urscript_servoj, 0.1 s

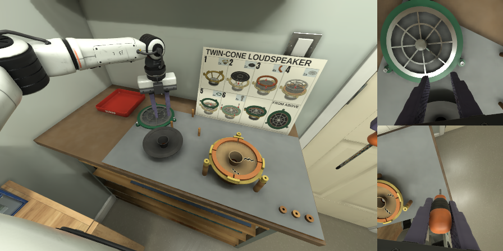R joints 141 51 -117 98 -58 101 71, 416 -286 292, 0 0 -100, -48 -88 0, 29. L joints 99 34 -105 69 -80 84 -117, 575 252 79, 0 1 -100, 49 -87 -1, 39. Torso joints 385. Base. Head 15 45. Camera 148 21 477, 68 18 -71, 26 -97 0
servoj([2.4566, 0.8924, -2.0354, 1.7122, -1.0193, 1.7588, 1.2410]) # right
rq_move(197) # right
servoj([1.7363, 0.5941, -1.8398, 1.2120, -1.3893, 1.4580, -2.0389]) # left
rq_move(177) # left
set_torso([0.385])
set_base([0.000, 0.000, 0.0000])
set_head([0.2630, 0.7849])

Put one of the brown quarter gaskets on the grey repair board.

rq_move(217) # right
servoj([1.7720, 0.5970, -1.8217, 1.3913, -1.3792, 1.4682, -1.8302]) # left
rq_move(189) # left
set_base([0.000, 0.000, -0.0001])
